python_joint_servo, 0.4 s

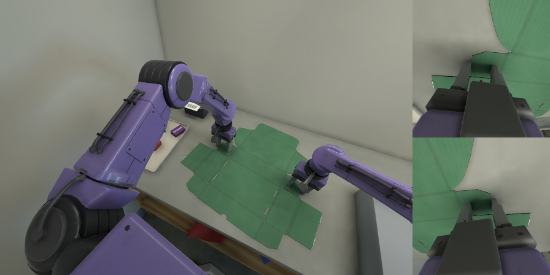R joints 92 16 61 70 -54 -72 71, 573 -68 15, 0 9 -100, -4 -100 -9, 46. L joints 114 11 6 74 5 -47 9, 586 267 15, 1 -9 -100, -4 -100 9, 46. Torso joints 749. Base. Head 34 49. Camera 114 44 662, 55 37 -75, 56 -83 0
right.servo_j([1.605, 0.280, 1.072, 1.214, -0.945, -1.249, 1.233])
right.gripper.move(0.046)
left.servo_j([1.994, 0.186, 0.110, 1.288, 0.082, -0.829, 0.158])
left.gripper.move(0.046)
torso.move(0.749)
base.move(0.000, 0.000, 0.000)
head.move(0.597, 0.849)

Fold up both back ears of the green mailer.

right.servo_j([1.567, 0.245, 1.108, 1.105, -0.915, -1.284, 1.090])
right.gripper.move(0.045)
left.servo_j([2.027, 0.177, 0.098, 1.363, 0.106, -0.786, 0.220])
left.gripper.move(0.045)
torso.move(0.748)
head.move(0.595, 0.849)
